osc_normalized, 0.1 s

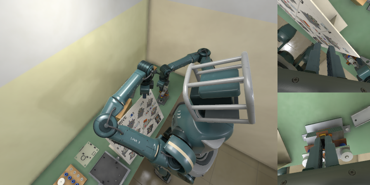R 375 -206 119, 1 0 -100, 14 -99 0, 7. L 345 49 331, 0 0 -100, 62 -79 0, 14. Base. Camera 66 405 958, 40 -44 -80, -75 -66 -1

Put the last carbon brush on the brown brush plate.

[-0.003, 0.000, -0.008, 0.000, 0.000, 0.000, 1.00, 0.000, 0.000, 0.000, 0.000, 0.000, 0.000, 0.75, 0.000, 0.000, 0.000]
